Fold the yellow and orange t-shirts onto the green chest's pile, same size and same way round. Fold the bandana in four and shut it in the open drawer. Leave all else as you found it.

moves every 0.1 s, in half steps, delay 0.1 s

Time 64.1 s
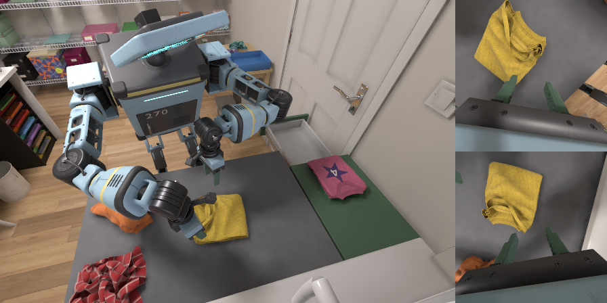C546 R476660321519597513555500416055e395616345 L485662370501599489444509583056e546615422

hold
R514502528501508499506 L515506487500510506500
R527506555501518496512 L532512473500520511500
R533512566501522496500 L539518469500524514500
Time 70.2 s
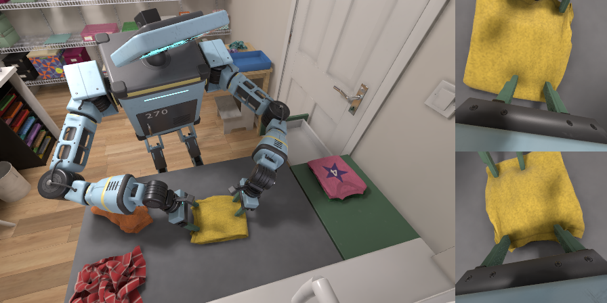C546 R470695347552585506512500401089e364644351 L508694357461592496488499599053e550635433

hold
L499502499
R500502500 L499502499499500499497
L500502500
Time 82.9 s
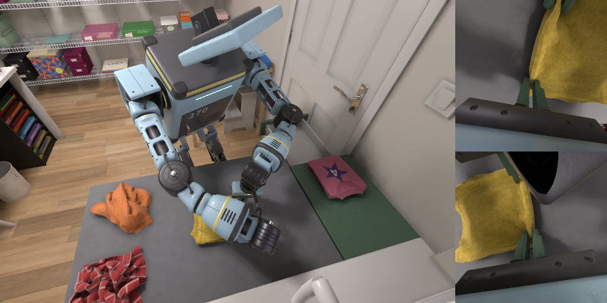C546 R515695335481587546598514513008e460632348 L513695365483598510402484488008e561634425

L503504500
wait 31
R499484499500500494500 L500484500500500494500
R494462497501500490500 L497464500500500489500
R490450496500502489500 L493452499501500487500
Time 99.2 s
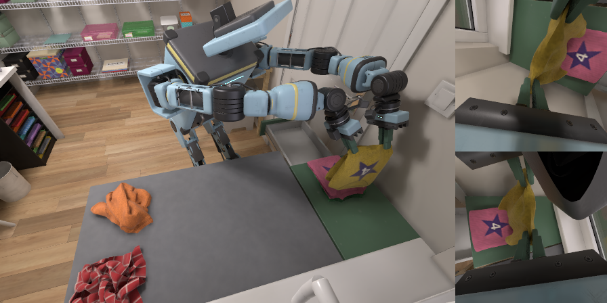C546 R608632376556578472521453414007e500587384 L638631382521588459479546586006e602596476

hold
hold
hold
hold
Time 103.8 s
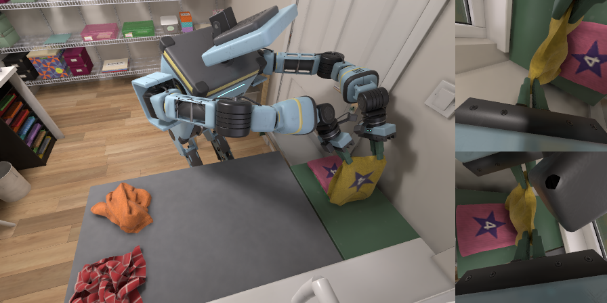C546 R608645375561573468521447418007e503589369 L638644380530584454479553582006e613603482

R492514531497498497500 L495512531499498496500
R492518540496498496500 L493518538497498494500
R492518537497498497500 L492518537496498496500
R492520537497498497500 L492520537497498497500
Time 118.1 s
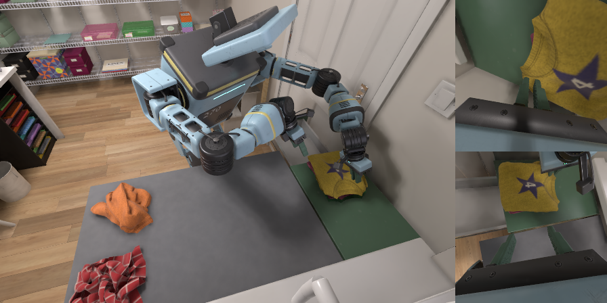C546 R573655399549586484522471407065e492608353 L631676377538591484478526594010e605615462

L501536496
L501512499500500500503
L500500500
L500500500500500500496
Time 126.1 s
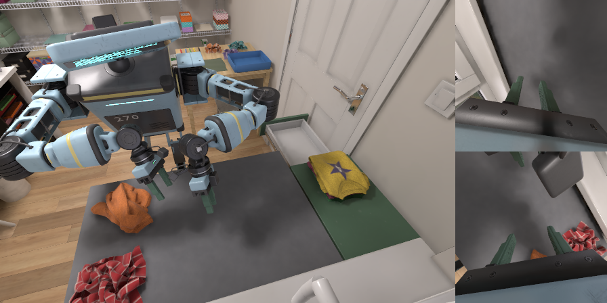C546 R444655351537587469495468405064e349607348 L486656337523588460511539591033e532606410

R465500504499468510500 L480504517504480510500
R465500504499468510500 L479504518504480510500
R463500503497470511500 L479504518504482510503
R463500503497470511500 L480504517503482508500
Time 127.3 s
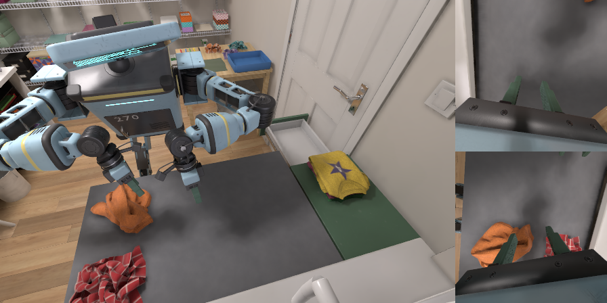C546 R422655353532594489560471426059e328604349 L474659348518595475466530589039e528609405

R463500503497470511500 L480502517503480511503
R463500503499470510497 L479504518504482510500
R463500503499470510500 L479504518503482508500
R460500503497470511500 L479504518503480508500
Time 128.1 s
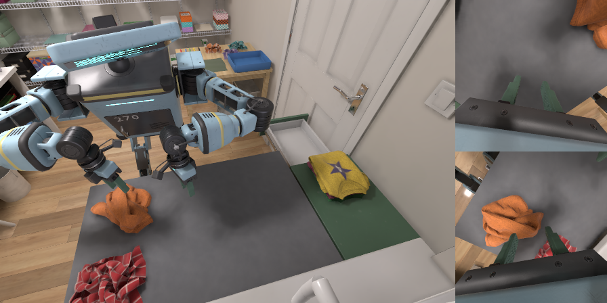C546 R404655354520598498591481464056e316602352 L464660356509598484436518575045e526611402

R462500504497470511500 L477504517503482508500
R463500503499470510500 L479504518504480510500
R462500502499470510500 L479504518503480511500
R462500502497470511500e480488509 L479502516503480511500
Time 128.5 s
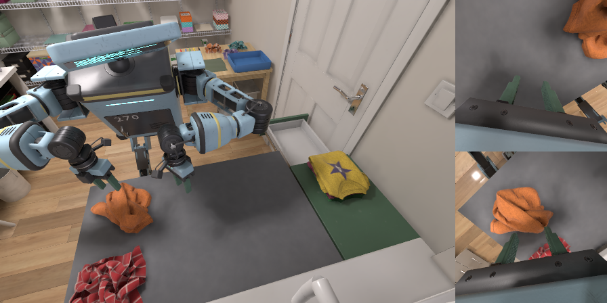C546 R396655355512599500598488486053e312602353 L459661360504599487425512565045e525613402

R460500503497470511500 L480502517504480510504
R462500502497470511497 L479504518503482508500
R460502500500470511500 L477506517503482508500
R460500500499470510500 L479502516504480510500
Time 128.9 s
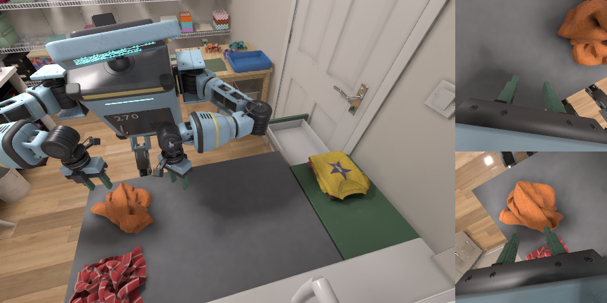C546 R387655355504600501600495509050e308600355 L455662364499599490416505553049e524614402

R465500502499472510500 L480504517504482510500
R477500500499482507500 L487502510503490506500
hold
R500500500 L500500500
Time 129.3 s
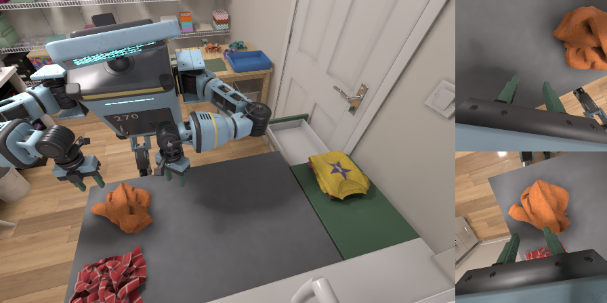C546 R382655355500600500597500523050e305600356 L452662366495600492411500546049e524616402

hold
R499500501500504500500 L500500500
R493502499500514500500
R487504496500526500500
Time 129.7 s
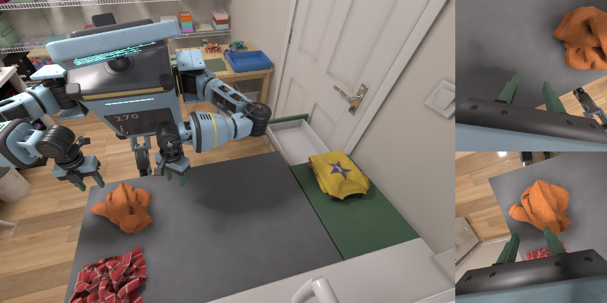C546 R382655355500600500598500520050e305600356 L452662366495600492411500546049e524616402

R486506494500532500500
R487508496500532500503
R487508496500532500500
R486508497500534500500
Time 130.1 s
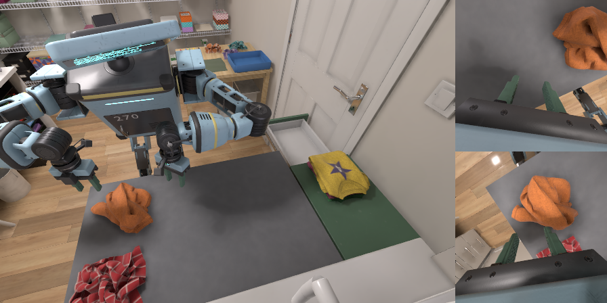C546 R379656354500600500600500498053e303601358 L452662366495600492411500546049e524616402

R486508497500534500500e484500507
R487510496500532500500e487498507 Le501496499
R489510497500532500500e489502506
R490510496499532499500e487500507
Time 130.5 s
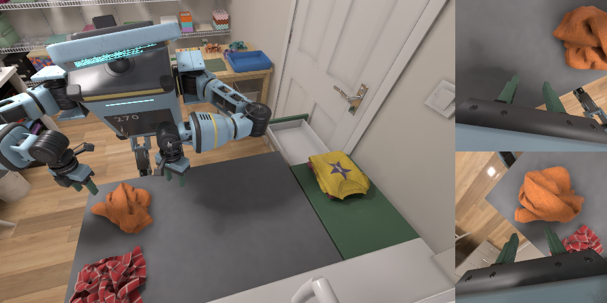C546 R376658354500600500595500470053e299601359 L452662366496600491411500546049e524615401

R489512497500532500500
R489512497500532500503
R489514497501532499500
R490512496501532499500
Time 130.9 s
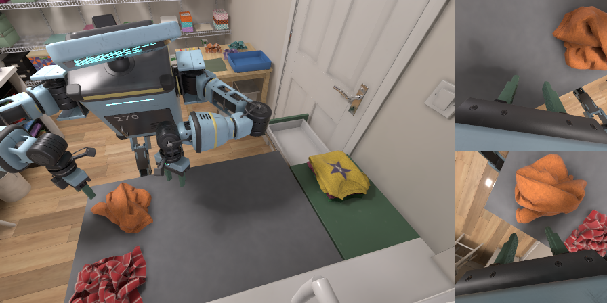C546 R374661353500600500587500451056e298602360 L452662366496600492411500546049e524615401

R492512497500532500500
R492514497500534500500
R490514499500534500500
R490514499500532500500
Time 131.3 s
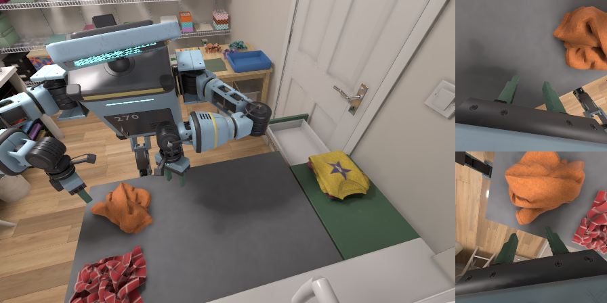C546 R372664353500600500572500431056e296604361 L452662366495600492411500546049e524615401

R492516500500532500500
R493516499500532500500
R493516499500532500500
R493516499499532499503e496500504
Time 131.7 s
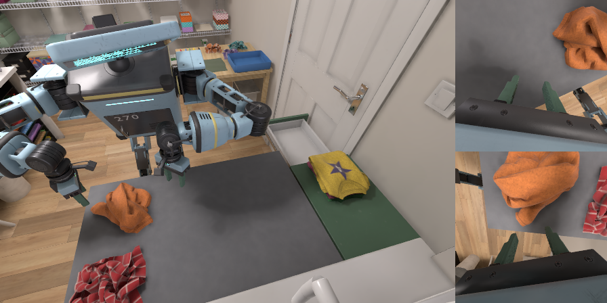C546 R370667352500600500553500415056e294606362 L452662366495600492411500546049e524615401

R493516499500532500500
R493514499500532500500
R494516500500532500500
R494516500500532500500
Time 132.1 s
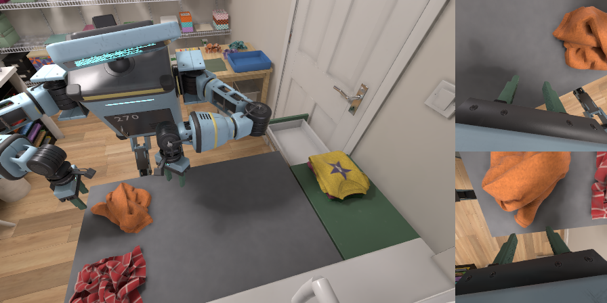C546 R369671352500600500528500404059e293607363 L452662366496600492411500546049e524615401

R494516500500532500500
R496518499500534500500
R497518500499532499500
R497518500500532497500
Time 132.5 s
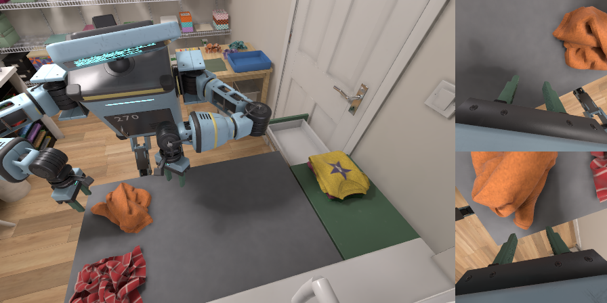C546 R368675352500600500504500400059e292609364 L452662366495600492411500546049e524615401

R496518501501532499500
R497520500500532500500
R497522500500532500500e500506500
R499524501500532500500e501504499
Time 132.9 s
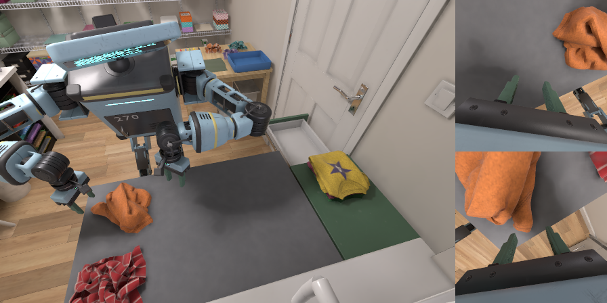C546 R367679352500600500480500402059e291612364 L452662366496600492411500546049e524615401

R497524500500532500500
R499522501500530500500
R499514501500520500500
hold
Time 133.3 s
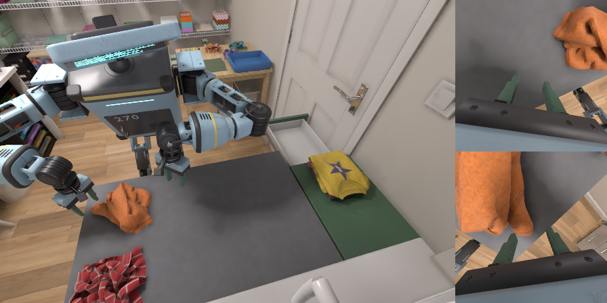C546 R366683352500600500461500408059e292613364 L452662366496600492411500546049e524615401

hold
hold
R501524501500498500494
R503548503500498500487
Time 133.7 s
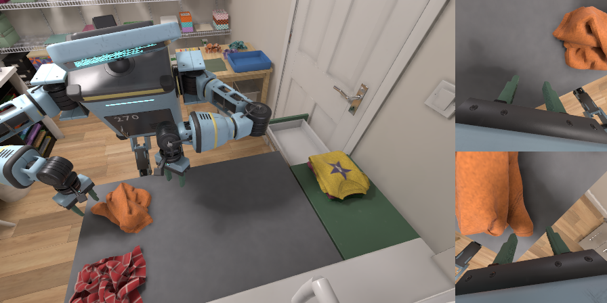C546 R367685353500600500460500408053e292614364 L452662366496600492411500546049e524615401

R506558503
R506554503
R503534503
hold
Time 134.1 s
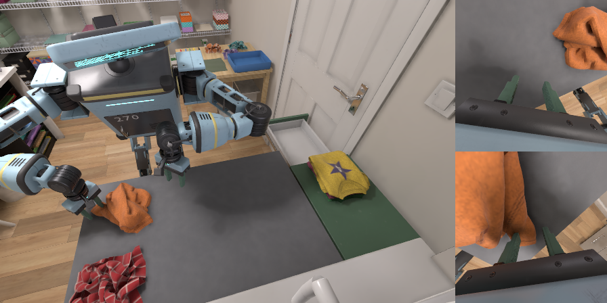C546 R367695353500600500461500408046e294619363 L452662366496600492411500546049e524615401

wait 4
R500502500
hold
R500502500500500500491
hold
hold
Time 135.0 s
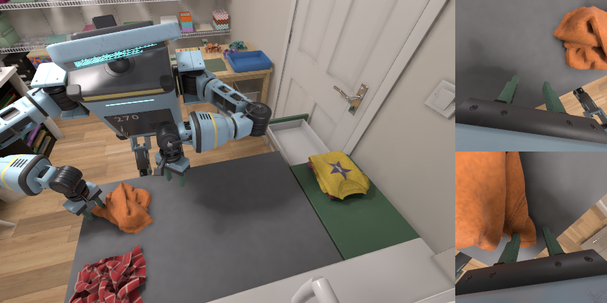C546 R367696353500600500461500408040e294620363 L452662366496600492411500546049e524615401

hold
R500502500500500500491
hold
R500502500500500500497
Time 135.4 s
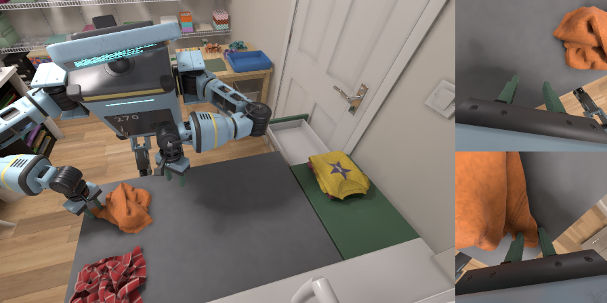C546 R367696353500600500461500408028e294620363 L452662366495600492411500546049e524615401

hold
R500502500500500500490
R500502500500500500490
R500500500500500500503
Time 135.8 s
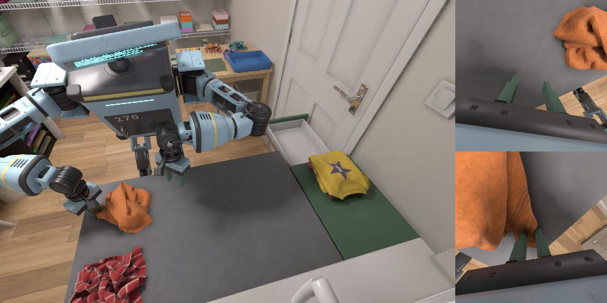C546 R367696354500600500461500408015e294620363 L452662366496600492411500546049e524615401

R500502497
R500502500500500500491
R500502500
hold
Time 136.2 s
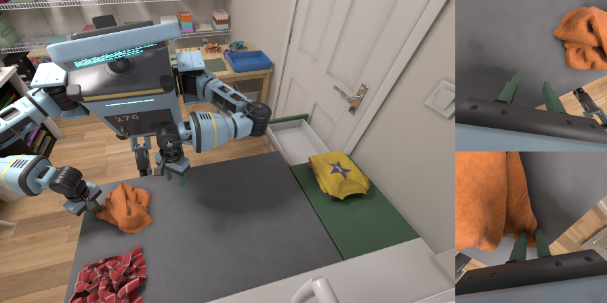C546 R367696353500600500461500408014e294620363 L452662366496600492411500546049e524615401

hold
R500502500500500500495
R500502500500500500495
hold
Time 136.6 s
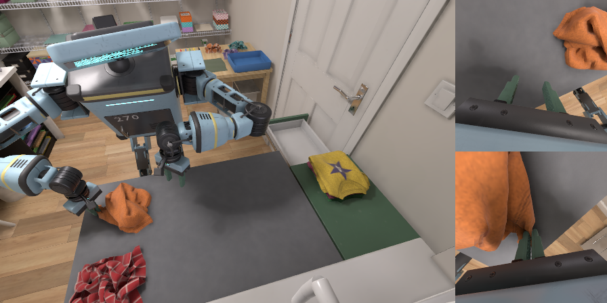C546 R367696353500600500461500408004e294620363 L452662366495600492411500546049e524615401

hold
hold
R500502500500500500490
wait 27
R507466501500496494500 L508498503497506500503
R514430503500490492500 L517498503496514501505
R518412504501488490500 L521496504494518503500
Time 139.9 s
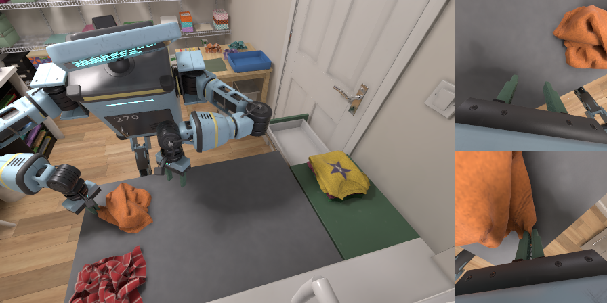C546 R368691353503600500463501407004e293619364 L453662366495599491413500549054e525615402

R521414507503488489500 L520496506494518503500
R523416506500488486500e489464506 L518494504493518504500
R525416506499486484500e493462504 L517494503493520507503
R528414506496486482500 L517492503492520511500
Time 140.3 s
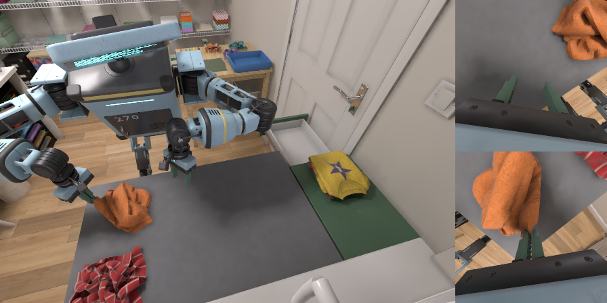C546 R373673354512599501472504404004e291612365 L457661367491599487420500560057e530615408

R533416507496486479500 L516490504492520514500
R535418507496484479500 L516490504492520514500
R535418507496484479500 L514490503493520513500
R535418507497484480500 L514490503493522513500
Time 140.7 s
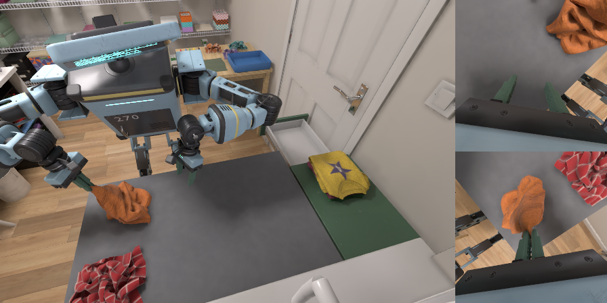C546 R381652356529596499485504401004e289605366 L461659368478596483432497573057e537616419

R535418507497486480500e503470500 L513488504492522514503
R537416505496486479500 L513490504492520514500
R535416504493484479500 L513490504492520514505
R534416503493482479500 L513490501490518513500
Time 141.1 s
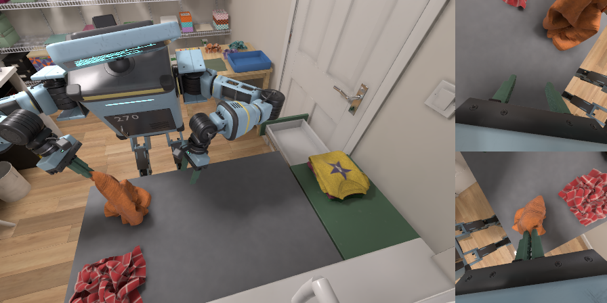C546 R388636357541591500494503400004e290600366 L463657369467592482443496582062e540616426

R534416500491482477500 L513488501489516514500
R534414497489482477500 L511488500489514514500
R534414497489484477500e508478497 L511490503489514514505
R534416497489484477500 L511488503487514516500
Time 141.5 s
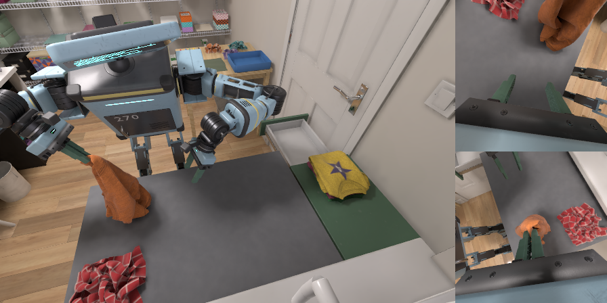C546 R395618357555583500507495400004e292597365 L466654369455587479454497589067e543617434

R534414497489482477500 L510488501489516517500
R533414496489482477500 L510490501490516516500
R533414496489482477500 L510490501489514514505
R533414498491486477500 L508490503489512514500
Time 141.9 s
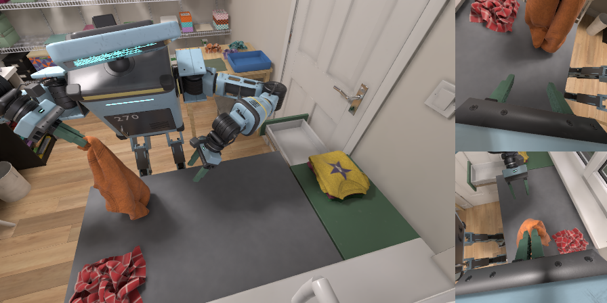C546 R403599356569573501518484403004e295593363 L468652370443579478465501594072e545617442

R534414500493490476500e523480491 L507490501489510517500
R533414501494492477500e521478493 L507490501489508517500
R531412500497494477500e525478491 L507490501490508516505
R533412501497494477500 L507490501490508516500
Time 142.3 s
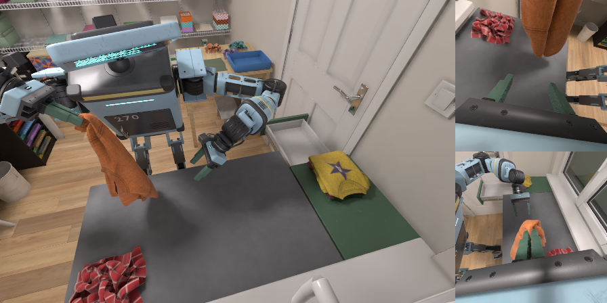C546 R411578356581559504522476405004e302587361 L470649370432569476472505596077e547617449

R533412501497494477500 L506492500490508516503
R531412503498494476500 L504492501490508516500
R528418503498494479500 L504490501490506513500
R517448503499496487500 L504494501494504509500
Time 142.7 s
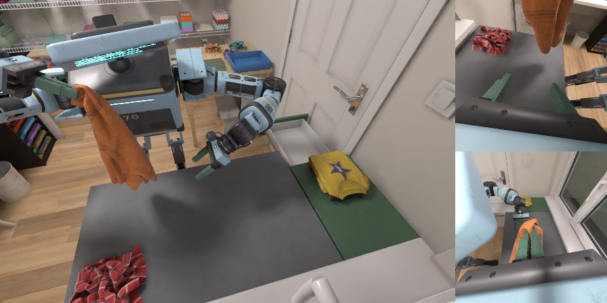C546 R417560356589545506522471407004e309583358 L471647370423559476477510597080e547618453

hold
hold
hold
hold
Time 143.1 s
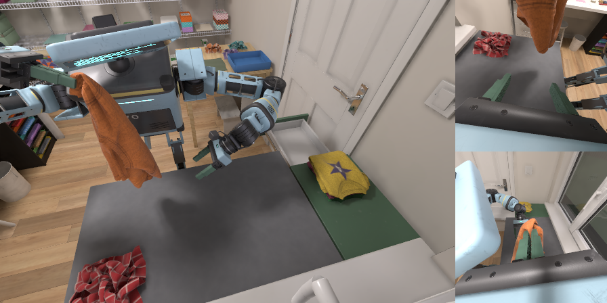C546 R418557356590544507522470407004e310583358 L472647371422558476478510597080e547618453

hold
hold
hold
hold
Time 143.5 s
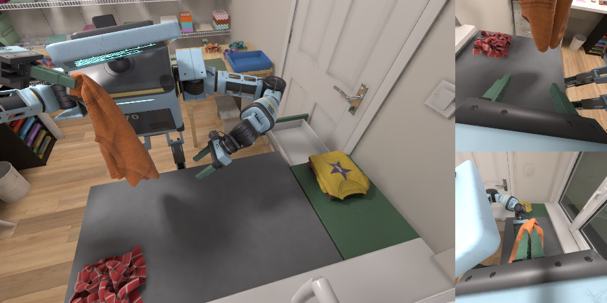C546 R418557356590544507522470407004e310583358 L472647371422558476478510597080e547618453

hold
hold
hold
hold
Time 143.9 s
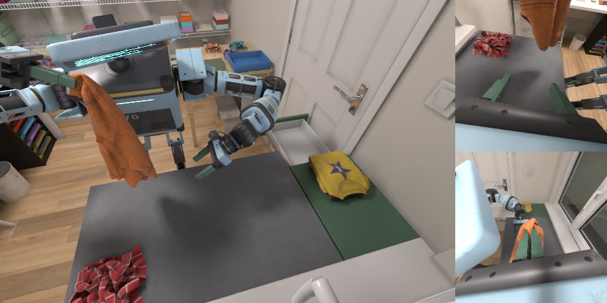C546 R418557356590544507522470407004e310583358 L472647371422558476478510597080e547618453

hold
hold
hold
hold
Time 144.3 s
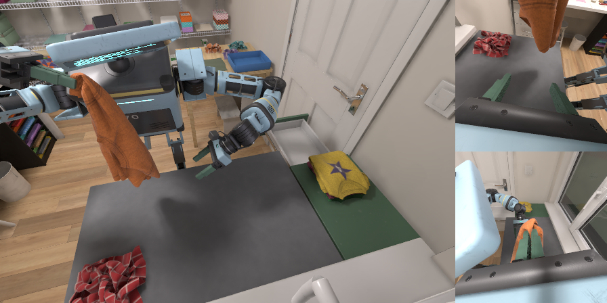C546 R418557356590544507522470407004e310583358 L472647371422558476478510597080e547618453

hold
hold
hold
hold
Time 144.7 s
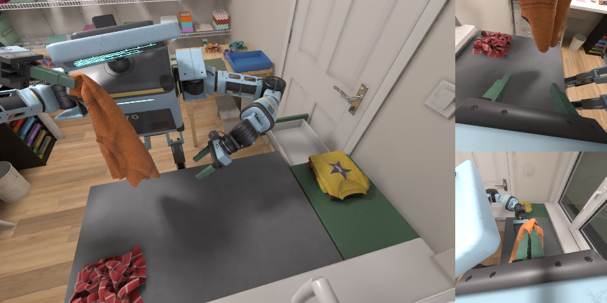C546 R418557356590544507522470407004e310583358 L472647371422558476478510597080e547618453

hold
hold
hold
hold
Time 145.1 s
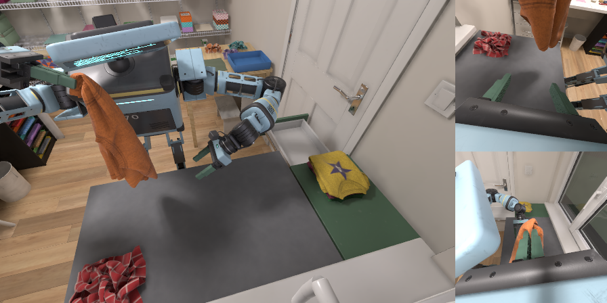C546 R418557356590544507522470407004e310583358 L472647371422558476478510597080e547618453

hold
hold
hold
hold
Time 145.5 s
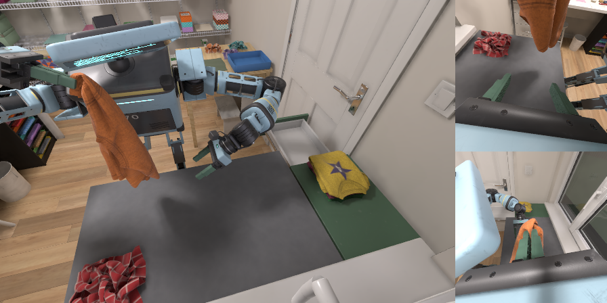C546 R418557356590544507522470407004e310583358 L472647371422558476478510597080e547618453

hold
hold
hold
hold
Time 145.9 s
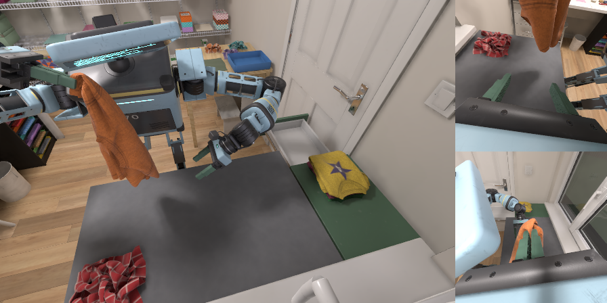C546 R418557356590544507522470407004e310583358 L472647371422558476478510597080e547618453

hold
hold
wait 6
R503500494487496504500 L503500497500500503500
R506500489477494511500 L504500493500500506500
